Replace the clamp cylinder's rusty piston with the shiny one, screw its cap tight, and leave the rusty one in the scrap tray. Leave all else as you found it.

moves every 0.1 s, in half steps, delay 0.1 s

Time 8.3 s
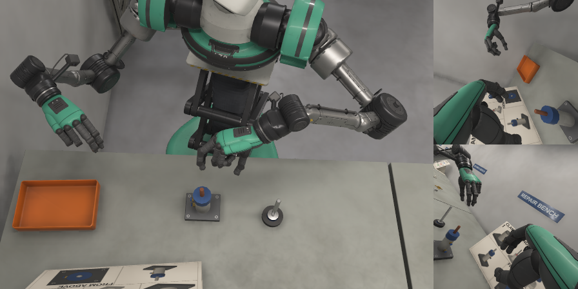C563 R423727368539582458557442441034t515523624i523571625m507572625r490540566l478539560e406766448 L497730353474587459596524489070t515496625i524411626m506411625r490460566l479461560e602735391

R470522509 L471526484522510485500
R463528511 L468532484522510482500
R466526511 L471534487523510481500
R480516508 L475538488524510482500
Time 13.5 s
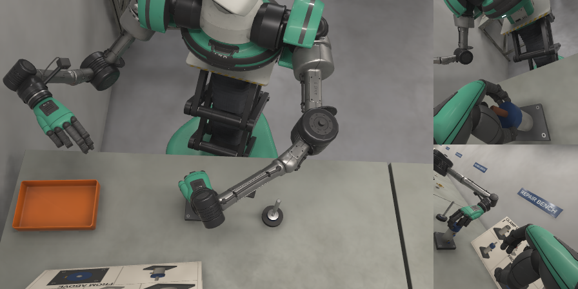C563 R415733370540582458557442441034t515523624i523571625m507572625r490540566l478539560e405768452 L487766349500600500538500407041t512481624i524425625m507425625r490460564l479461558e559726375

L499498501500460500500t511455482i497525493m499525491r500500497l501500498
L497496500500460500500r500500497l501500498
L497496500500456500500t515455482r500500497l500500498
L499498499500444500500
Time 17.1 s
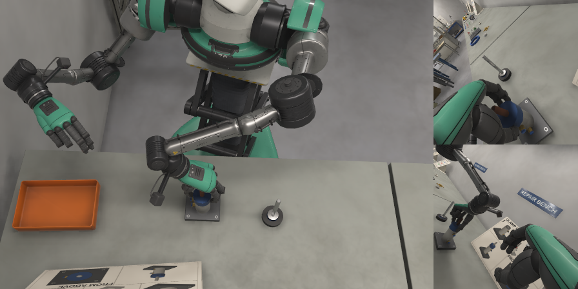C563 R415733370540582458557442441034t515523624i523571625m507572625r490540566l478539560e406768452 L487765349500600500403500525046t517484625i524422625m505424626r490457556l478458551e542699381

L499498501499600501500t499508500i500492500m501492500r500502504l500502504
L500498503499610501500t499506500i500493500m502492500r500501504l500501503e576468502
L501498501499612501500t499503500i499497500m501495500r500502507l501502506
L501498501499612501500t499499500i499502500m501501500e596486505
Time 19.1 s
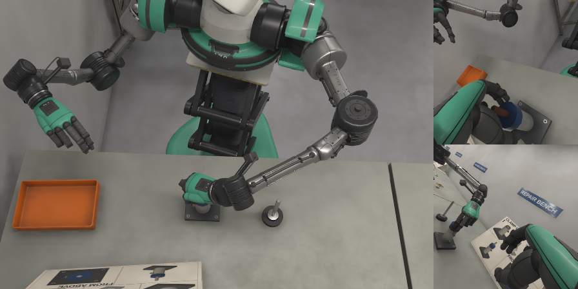C563 R415733370539582458557442441034t515523624i523571625m507572625r490540566l478539560e405768452 L487766349499600499574500433056t515489624i524418625m506418625r490460566l479461559e569718376

L499500501500602500500
L499498501501574499500
L500502503500544497500
L501500501500520497500
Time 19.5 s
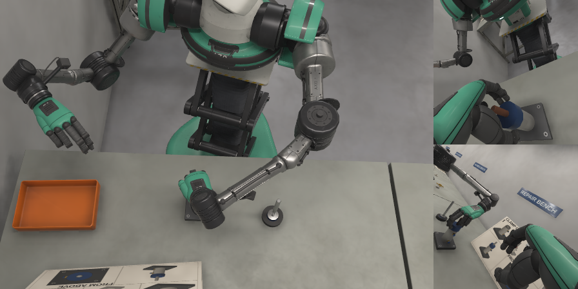C563 R415733370540582458557442441034t515523624i523571625m507572625r490540566l478539560e406768452 L487766349499600501520501402056t515489624i524418625m506418625r490460566l479461559e552718375

hold
hold
hold
Lt500496500i500504500m500505500
L500500500500498500500t500495500i500505500
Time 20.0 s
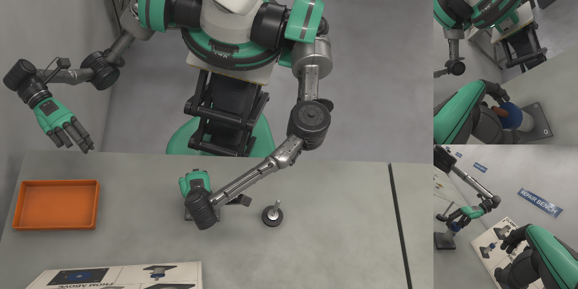C563 R415733370540582458557442441034t515523624i523571625m507572625r490540566l478539560e406768452 L487766349500600500515500401056t515489624i524418625m506418625r490460566l479461559e551718376

L500500500500496500500i500505500m500505500
Lt500496500i500505500m500505500
L501498501499496501500t500496500i500505500m500505500
L501498501500494500500t500501500i500505500m500501500
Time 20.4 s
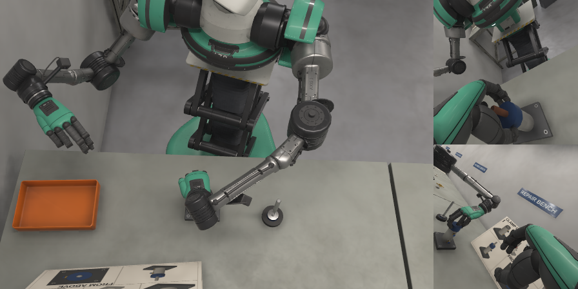C563 R415733370540582458557442441034t515523624i523571625m507572625r490540566l478539560e406768452 L487766349500600500516500401045t515485625i524424626m506424626r490460566l479461559e552718375

L500498500500476500500t501491499m500504499
L500500500500454500500t502473494i499512498m500512496r500500497l500500498e551496498
L501498499500424500500t504457485i498519494m499520492
L501498499501402499500t505455482i497522493m499522491r500500497l501500497e606494509
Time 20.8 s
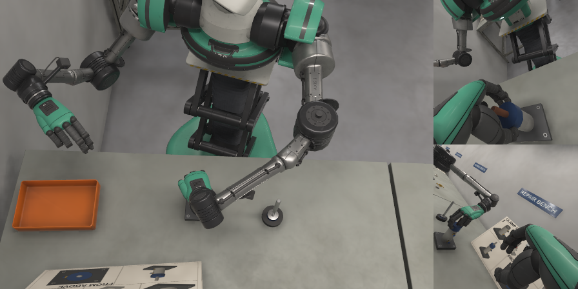C563 R415733370540582458557442441034t515523624i523571625m507572625r490540566l478539560e405768452 L487766349500600500539500408042t515483624i524426626m506425625r490460565l479461558e562718375

L500496500501390499500t506454482i497524493m499525491r500500497
L501496501500386500500r500500497l501499498e607478525
L500496500500390500500r500500497l500500498
L499496501501394501500i496524493r500500497l500500498e570456530
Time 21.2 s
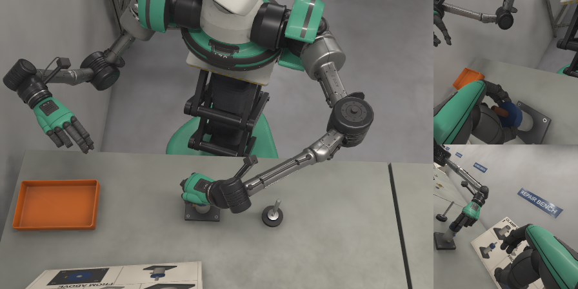C563 R415733370540582458557442441034t515523624i523571625m507572625r490540566l478539560e405768452 L487766349501600500593499463040t515481624i525427625m506425625r490460561l479460556e582714379

L499496501500404503500
Re499500501 L500496503499412501500r500499497l500499498e526438525
L500496503500418500500
L499496504501420499500e490434515
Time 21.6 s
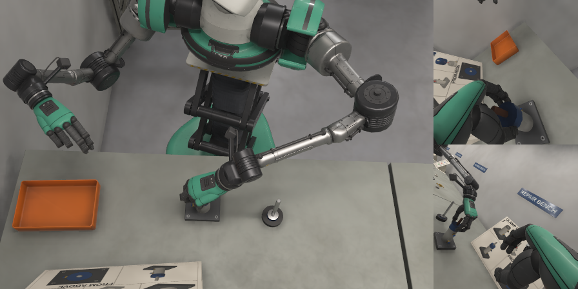C563 R415733370540582458557442441034t515523624i523571625m507572625r490540566l478539560e405768452 L487766349500600500596500530040t515482624i524427625m505426625r490459558l479460553e589702384

L499496504501420499500r500499499l500499498
L499498504501416499500e460446505
L499498504500406497500
L499498504501396496500r499499499
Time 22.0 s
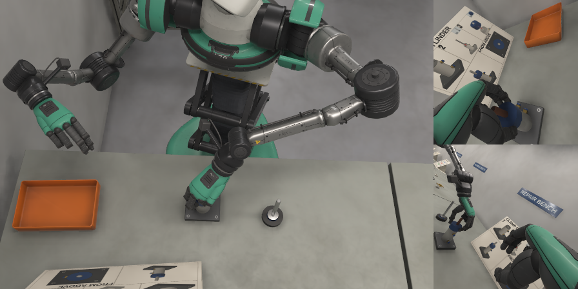C563 R415733369540582458557442441034t515523624i523571625m507572625r490540566l478539560e405768452 L487766349499600501562500578040t514481624i524427625m505425625r490458557l478459551e582692385

L499498504501388496500e407468490
L500498503501386496500
L500500503501386496500e386488493
L499500504503386494500
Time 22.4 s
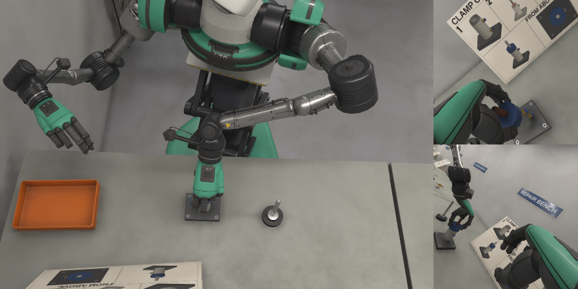C563 R415733369540582458557442441034t515523624i523571625m507572625r490540566l478539560e405768453 L487765349498600500488500599040t515482624i524427625m505426625r490458556l478459551e562687383

L499500504503386494500e395514498
L500500503504386496500
L500500503503386497500e419532500
L499500504503392497500
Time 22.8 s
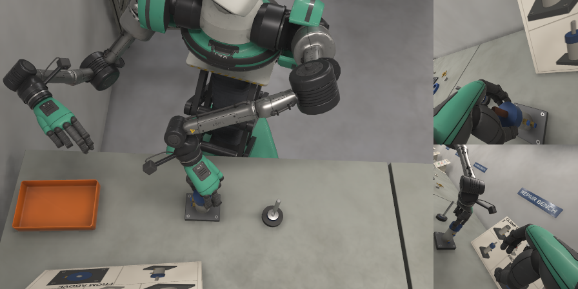C563 R415733370540582458557442441034t515523624i523571625m507572625r490540566l478539560e405768452 L487765349499600499419500559040t515482624i524427625m505426625r490458556l478459551e544692383

L499500504503418497500
L499500504503450500500
L499500504503476500500
hold
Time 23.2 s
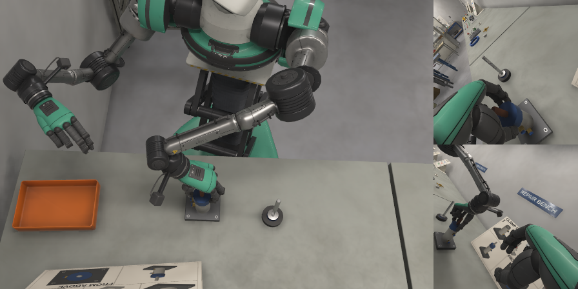C563 R415733370540582458557442441034t515523624i523571625m507572625r490540566l478539560e405768453 L487765349500600499401500511040t516482624i524427625m505426625r490458556l478459551e537697383

hold
Lt503456483i497523493m500523491
Lt501478495i498511498m500511497
L499500501501504501500t500501500i500500501m500501500
L499500501500506500500i500499500m500499500
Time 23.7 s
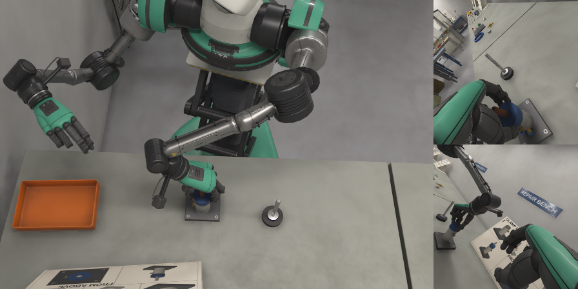C563 R415733370540582458557442441034t515523624i523571625m507572625r490540566l478539560e405768453 L487765349500600500401500510042t516483625i524426626m505425626r490458556l478459551e537697383

L499500501500510500500t500501500i500499500m500499500
L499500501500530500500t500501500i500499500m500498500
L499500501500554503500t500503500i500498500m500497500e524474502
L499498501500582503500t499509499i500492499m500491499r500502503l501502502
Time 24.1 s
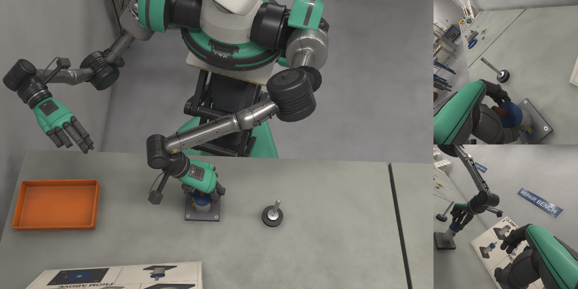C563 R415733370540582458557442441034t515523624i523571625m507572625r490540566l478539560e405768453 L487765349500600500405500531047t517485625i524423626m505422626r490458556l478459551e540694383

L499498501499600501500t499506500i499491499r500502506l501502505
L500498503499610501500t499502500i499494500m501496500r500502506l500501504e575466503
L500498503499612501500t499498500i500501500m501502500r500500503l500501503
L500498503499612501500r500500502l500500502e595484503
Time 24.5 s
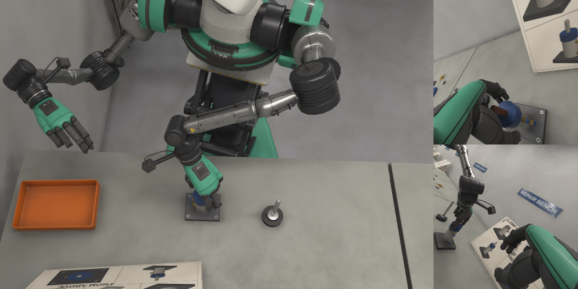C563 R415733370540582458557442441034t515523624i523571625m507572625r490540566l478539560e405768452 L487765349500600500453500588059t516490624i524415626m506416625r490460562l478461555e554688383

L500498503500612503500i500503500r500500502
L501498501500612503500l501500502e605508508
L503500500500610503500r500500502
L501498499499606504500r500500502l500500502e587528510
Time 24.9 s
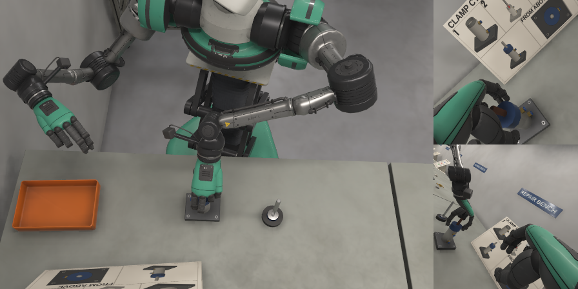C563 R415733370540582458557442441034t515523624i523571625m507572625r490540566l478539560e405768453 L487765350501600500532499595056t515489624i524418625m506418625r490460564l479461558e575689384

L501498499499600504500r500500502l500500502
L501498499499592504500
L503498497500584503500
L501500496500580503500e530562491
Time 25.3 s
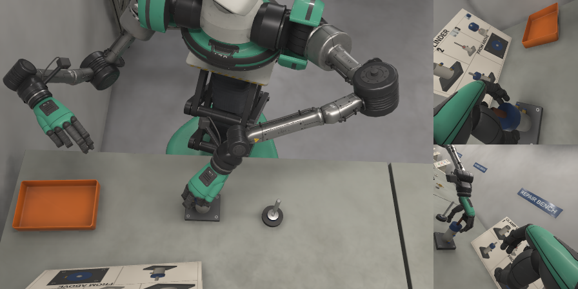C563 R415733370540582458557442441034t515523624i523571625m507572625r490540566l478539560e405768453 L487765350501600499585500553056t515489624i524418625m506418625r490460566l479461559e587697385

L501500496500580503500e517590483
L504502496501582501500
L506502494501588501500
L503500497500600500500
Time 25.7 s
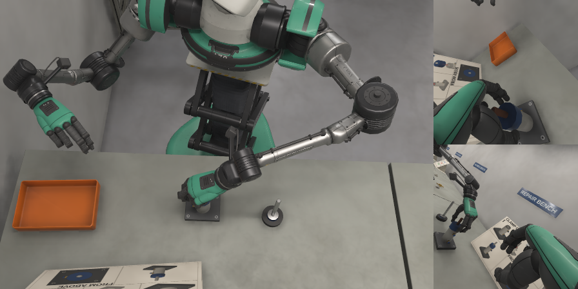C563 R415733370540582458557442441034t515523624i523571625m507572625r490540566l478539560e405768452 L487765349500600499600500496056t515489624i524418625m506418625r490460566l479461560e587712381

L500502500500608500500
L499502501501612501500e406526471
L500502500501614501500
L500502500500614500500
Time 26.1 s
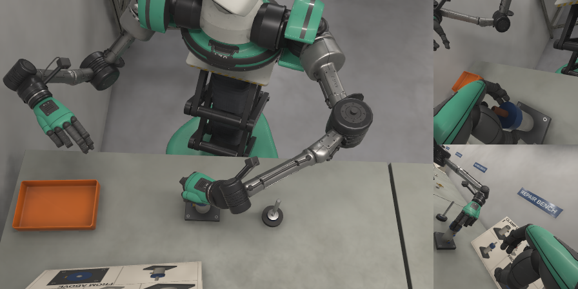C563 R415733370539582458557442441034t515523624i523571625m507572625r490540566l478539560e405768452 L487765349499600499567500426056t515489624i524418625m506418625r490460566l479461560e570718376

L499502501500602500500e387500495
L499500501499574499500
L501498501499544499500
L503500500500520497500
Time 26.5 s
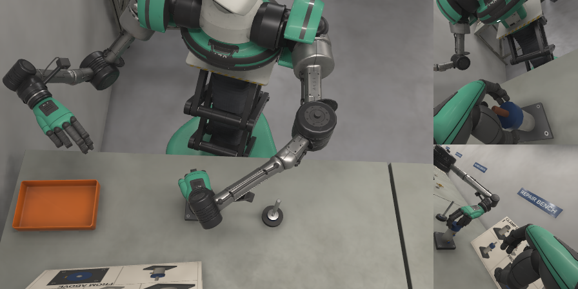C563 R415733370540582458557442441034t515523624i523571625m507572625r490540566l478539560e405768453 L487765350499600500517500402056t515489624i524418625m506418625r490460566l479461560e553718375

hold
hold
hold
Lt500495500i500504500m500504500
L501500501499498499500i500505500m500505500
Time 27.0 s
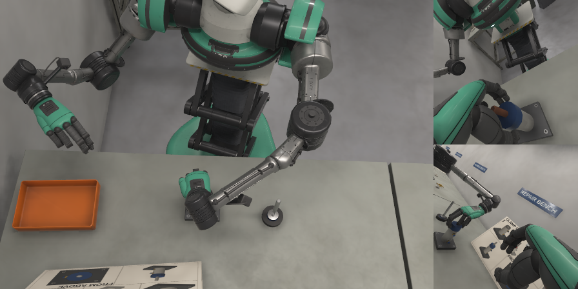C563 R415733370540582458557442441034t515523624i523571625m507572625r490540566l478539560e405768453 L487765349500600500515500401055t515489624i524418625m506418625r490460566l479461560e551718376

Lt500495500i500505500m500505500
L500498500500496500500t500496500i500505500m500505500
Lt500501500i500505500m500505500
L500500500500494500500t500501500i500501500m500501500
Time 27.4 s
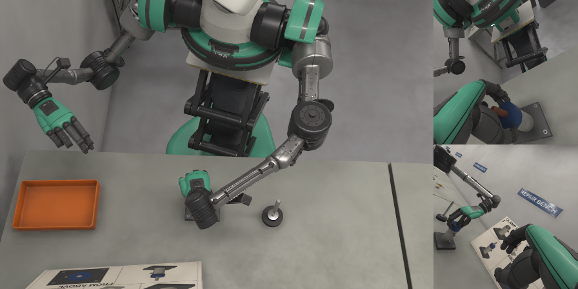C563 R415733370540582458557442441034t515523624i523571625m507572625r490540566l478539560e405768453 L487765349500600500517500401046t515484624i524424626m506424625r490460566l479461560e552718375

L500500500500476500500t501483497i499508498m500507498r500500499l500500499
L500498500500454500500t503465491i498516496m499515495r500500497l501500497
L501498499500424500500t505454483i498523493m499521492e583498500
L501496501500400500500r500500497l501499497
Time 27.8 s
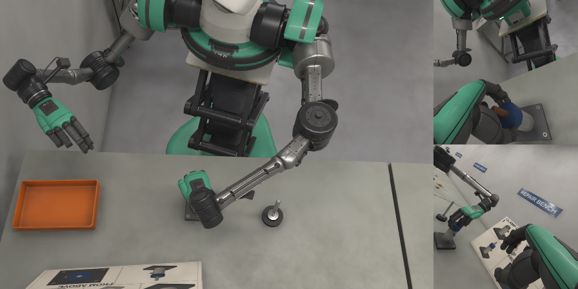C563 R415733370540582458557442441034t515523624i523571625m507572625r490540566l478539560e405768453 L487766349501600500539499408042t514482624i524426625m506426625r490460564l479461558e561719375

L501496501500388500500t506455483i497525493m500523492r500500497l501499497e616488516
L500496503501388501500
L500496503501388501500r500500497l500500498e591470529
L500496503501392501500
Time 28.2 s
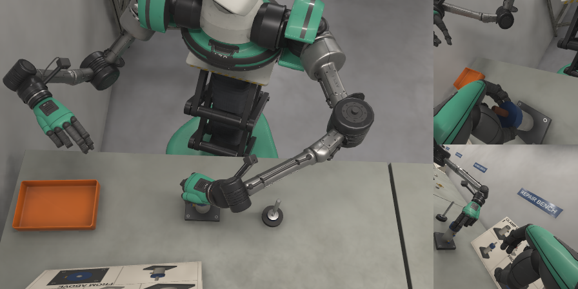C563 R415733370540582458557442441034t515523624i523571625m507572625r490540566l478539560e405768453 L487766349501600500593499463041t513482624i524426625m507426625r490460561l479460554e583715379

L500496503501400501500t508455482r500499497l500500498e548446526
L499496504500410500500
L499496504500416500500
L497496506500416500500r500499498l500499499
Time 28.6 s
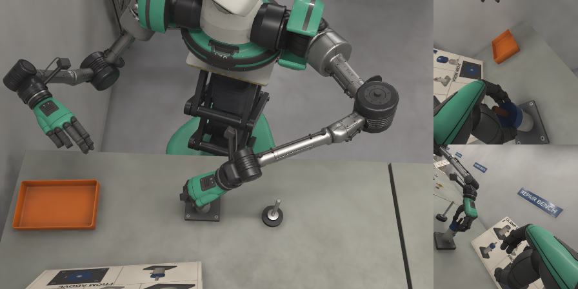C563 R415733369540582458557442441034t515523624i523571625m507572625r490540566l478539560e405768452 L487766349500600500595500532041t513482624i524426625m507426625r490459558l479460552e589705384

L497496506501416499500e483472500
L497498506500410497500
L497498506500398497500
L497498506500390497500t510455482r500499499l500499499e420470483
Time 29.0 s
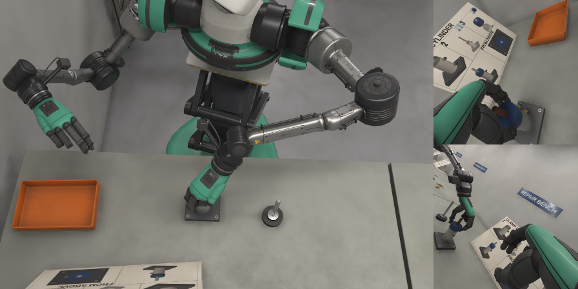C563 R415733369540582458557442441034t515523624i523571625m507572625r490540566l478539560e405767453 L487765349499600500557500582041t512482624i524426625m507426625r490458557l478459552e583699383

L497498503501386496500
L497498503501386496500e391482485
L497498503501386496500
L496500501501386496500e391504494
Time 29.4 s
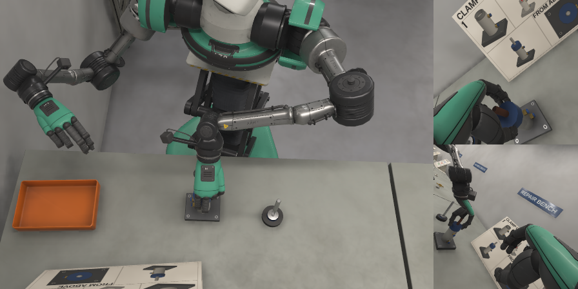C563 R416733370540582458557442441034t515523624i523571625m507572625r490540566l478539560e405768452 L487765349499600500480500598041t515482624i524426625m507426625r490458556l478458551e564696380

L496500501501386496500
L496500501503386497500e404514504
L497500500503386497500
L497500500503402497500e432520507
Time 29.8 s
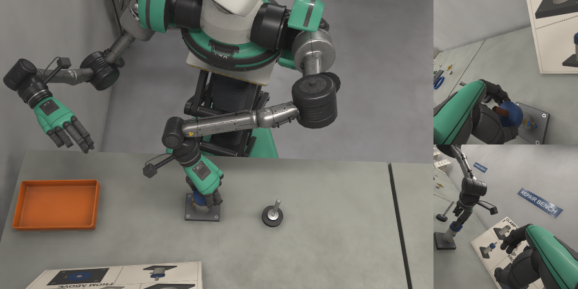C563 R415733370539582458557442441034t515523624i523571625m507572625r490540566l478539560e405767453 L487765349499600499415500552041t515482624i523426625m507426625r490458556l478458551e545699380

L497500500503430497500e453510509
L497500500501460499500
hold
L499500499501496501500
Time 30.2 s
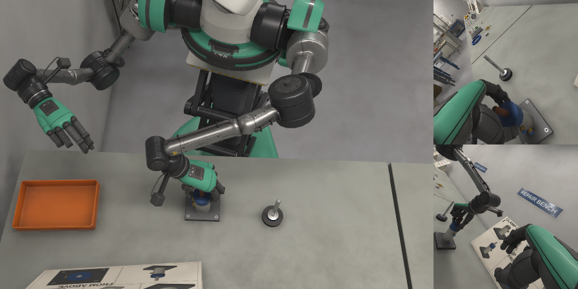C563 R415733370540582458557442441034t515523624i523571625m507572625r490540566l478539560e405768452 L487765349501600500401501510041t516482624i524426625m507426625r490458556l478458551e538701381

hold
hold
Lt502475494i499513497m499511496
L499500499500502500500t499500500i500501500m500501500
L499500499500506500500t500501500i500499500m500499500
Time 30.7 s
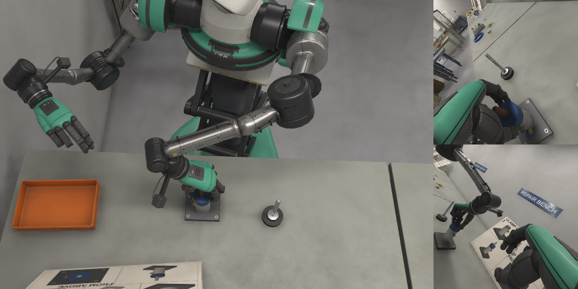C563 R415733370540582458557442441034t515523624i523571625m507572625r490540566l478539560e405768452 L487765349500600500401500510042t516483624i524425625m506426625r490458556l478458551e538701381

L499500499500510500500t500502500i500499500m501499500e501490501
L497500500500530500500t500501500i500498500m501498500e511484503
L497498500499554501500t500502500i500498500m500498500
L499498501499582501500t500507500i500492500m500492500r500500503l500501503
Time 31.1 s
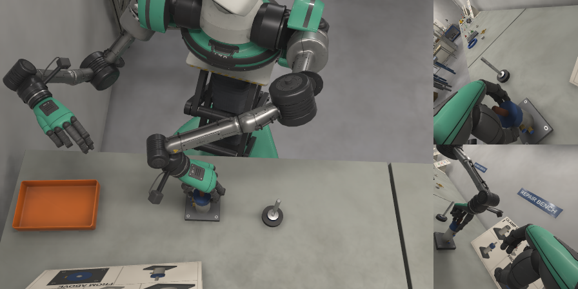C563 R415733370540582458557442441034t515523624i523571625m507572625r490540566l478539560e405768452 L487765349500600500405500531048t516485625i524422625m507422625r490458556l478458551e541698381

L499498501500600503500t500505500i500492500m500492500r500501504e564466500
L500498503499610501500t499503500i500495500m500494500r500502507l501502506
L501498501499612501500t499499500i500501500m500501500l500501504e586474503
L500500503499612501500i500503500r500500504l500500503
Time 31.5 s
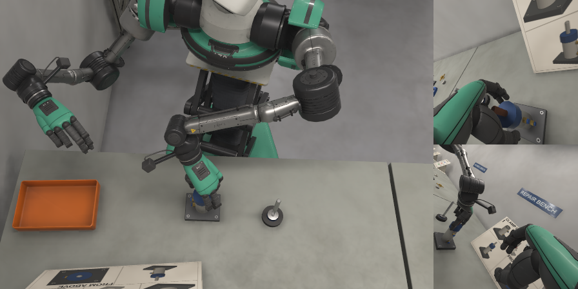C563 R415733370540582458557442441034t515523624i523571625m507572625r490540566l478539560e405768453 L487765349500600500453500588059t515490625i524415625m507415625r490460562l478460556e556692381

L500498503500612503500i500503500r500500502l500500502e603500506
L501498501500612503500r500500502
L503498500500610503500e599520513
L503498500497606503500r500500502l500500501
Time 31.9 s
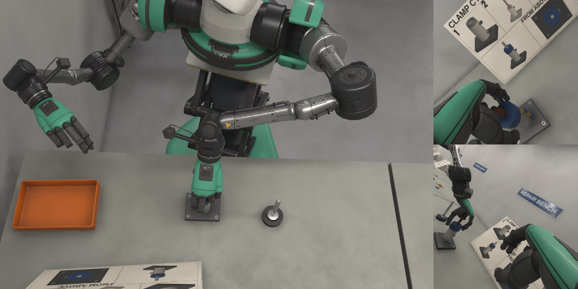C563 R415733370540582458557442441034t515523624i523571625m507572625r490540566l478539560e405768453 L487765350501600500531499595056t515489625i524418625m507418625r490460565l478460558e577694383

L503498500499600504500e572528514
L501498499500592503500
L501498496500584503500l501501501
L501500496500580503500
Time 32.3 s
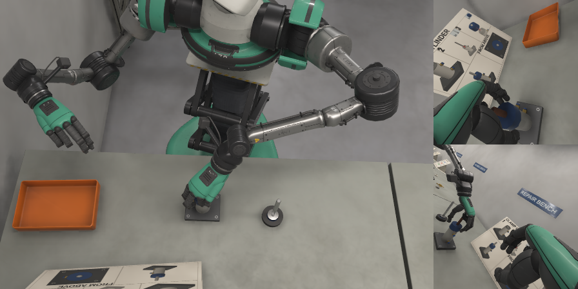C563 R415733370540582458557442441034t515523624i523571625m507572625r490540566l478539560e405768453 L487765350501600499584499554056t515489625i524418625m507418625r490459566l478460559e588700385

L501502496500580503500
L501502496501584501500
L503502497501590501500
L501500499501600501500
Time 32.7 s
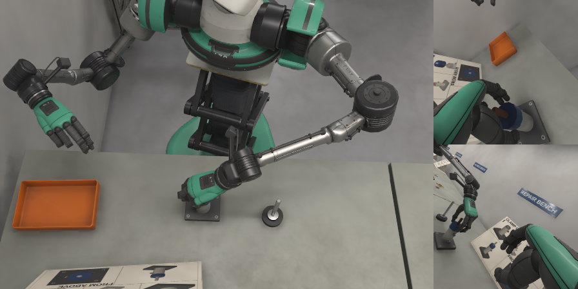C563 R415733370540582458557442441034t515523624i523571625m507572625r490540566l478539560e405768453 L487765350501600499600499495056t515489625i524418625m507418625r490460566l479461560e587710381

L501502499501608501500e427538470
L500502500501612501500
L500500500499612501500
L500500500500612500500e383508485
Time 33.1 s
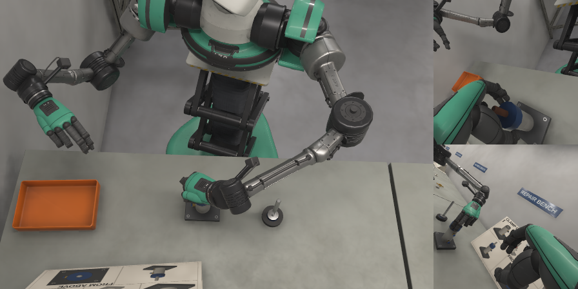C563 R415733370540582458557442441034t515523624i523571625m507572625r490540566l478539560e405768452 L487765349499600499567500426056t515489625i524418625m507418625r490460566l479461560e570717376

L500502500500602500500
L499500501499576499500
L501500501500546497500
L501500501500520497500
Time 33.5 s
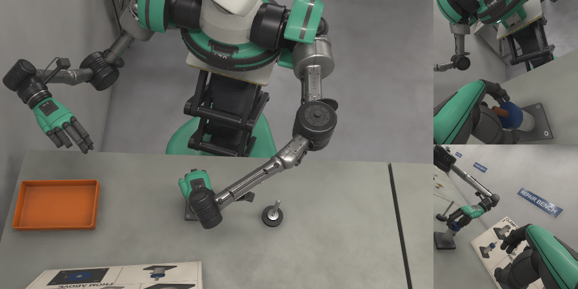C563 R415733370540582458557442441034t515523624i523571625m507572625r490540566l478539560e405768452 L487765349499600500517500401056t515489625i524418625m507418625r490460566l479461560e553718375

hold
hold
hold
Lt500496500i500505500m500505500
L500498500500498500500
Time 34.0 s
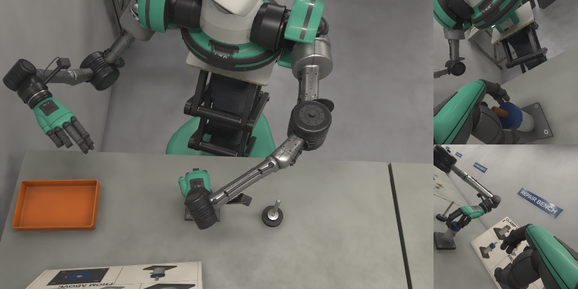C563 R415733370540582458557442441034t515523624i523571625m507572625r490540566l478539560e405768452 L487765350500600500515500401054t515488625i524419626m507419625r490460566l479461560e551718375

L501498499500496500500t500495500i500505500m500505500
Lt500496500i500505500m500505500
L500500500500498500500t500496500i500505500m500505500
L499500501500494500500t500501500i500501500m500501500
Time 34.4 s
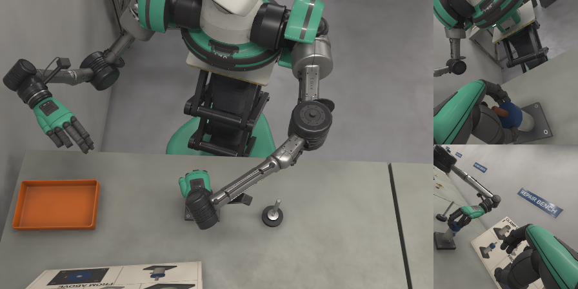C563 R415733370540582458557442441034t515523624i523571625m507572625r490540566l478539560e405768452 L487765349500600500517500401045t515484625i524425626m507424626r490460566l479461560e552718375

L500500500500476500500t501483497i499508499m499508498r500500498l500500499e523494498
L500500500500454500500t503465490i498516496m499516494r500500497l500500497
L503498500500424500500t505454482i497523493m499522491l501500497
L501498501500400500500t505456483r500500497e606492506
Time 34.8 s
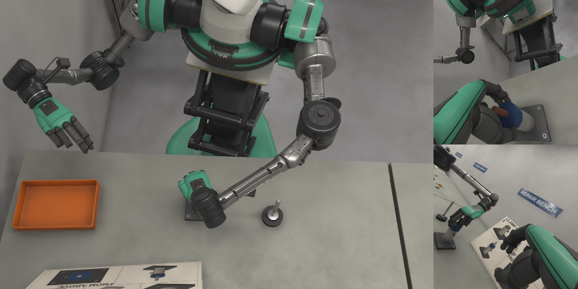C563 R415733370540582458557442441034t515523624i523571625m507572625r490540566l478539560e405768452 L487765349500600500547500412041t515482624i524426625m506425625r491460564l479461557e562717375

L501496501500388500500t505455482i497524493m499524492r500500497l501499497
L499496501500386500500
L499496501501388501500t506455482r499500497l500500498e587472527
L499496501501392501500i497524493m500524491r499500497l500500498
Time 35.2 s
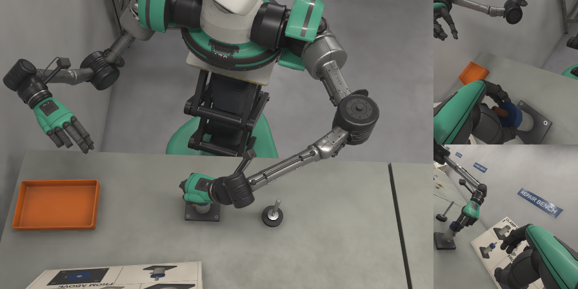C563 R415733370540582458557442441034t515523624i523571625m507572625r490540566l478539560e405768453 L487765349501600500596499473041t514481624i524426625m506425625r490460561l479460554e583713380

L499496501501402501500e546442528
L497496503500414500500r500499497l500499498
L499496504500418500500
L497496503500420500500e487434515
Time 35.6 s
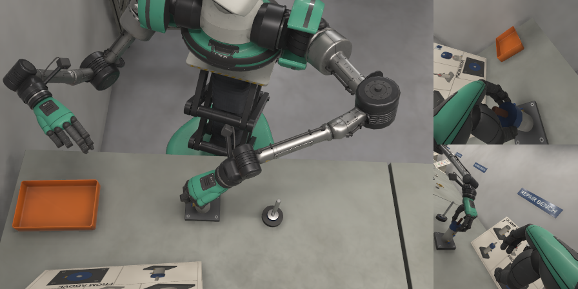C563 R415733370540582458557442441034t515523624i523571625m507572625r490540566l478539560e405768452 L487765349500600500593500538041t514481624i524427625m507425625r490459557l479460552e589702384

L497496503501420499500r500499499l500499499
L499496504500416497500e457444505
L499498504501404496500
L499498504501394496500t508455481r500499499e419458494
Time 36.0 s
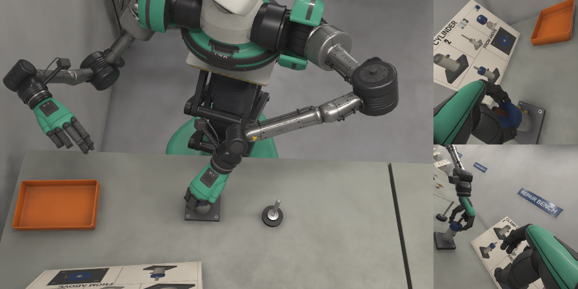C563 R415733369540582458557442441034t515523624i523571625m507572625r490540566l478539560e405768453 L487765349499600500561500579040t513481624i524427625m507425625r490458557l478459551e584693386

L499498504501388496500
L499498504501386496500e393478492
L499498504501386496500
L499498504501386496500e391502496
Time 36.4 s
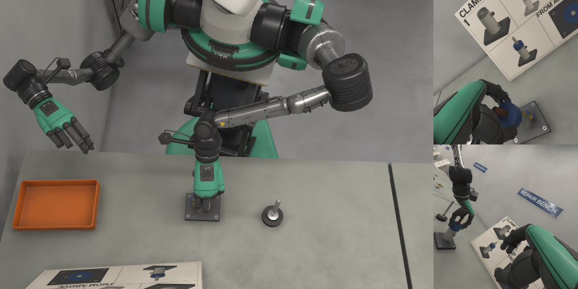C563 R415733369540582458557442441034t515523624i523571625m507572625r490540566l478539560e405768452 L487765349498600500475500597040t514481624i524426625m507425625r490458556l478459551e562687384

L500500503503386494500
L499500501504386496500e405524500
L499500501504386496500
L500498503503394497500
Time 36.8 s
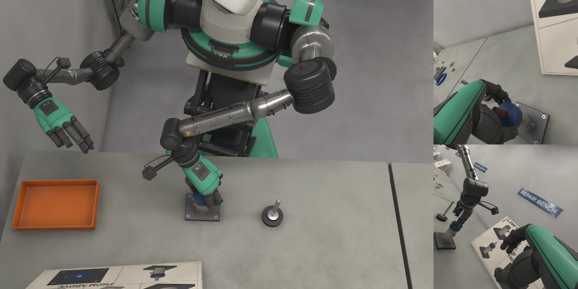C563 R415733370539582458557442441034t515523624i523571625m507572625r490540566l478539560e405768453 L487765349500600499412500548040t515481624i524427625m507425625r490458556l478459551e543691384

L499500504503422497500
L497500503503452500500
L497498503501478501500
hold
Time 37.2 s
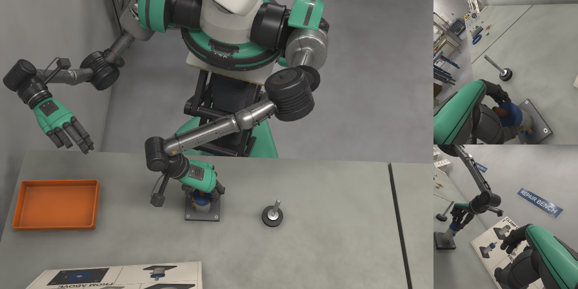C563 R415733370540582458557442441034t515523624i523571625m507572625r490540566l478539560e405768453 L487764349500600499400500510040t515481624i524426625m507425625r490458556l478459551e537696383

L499500501
hold
Lt504469491i498516496m499516495
Lt501492499i499504499m500504499
L499500501501504501500t500501500i500499500m500499500
L499500501500506500500t500501500i500499500m500499500
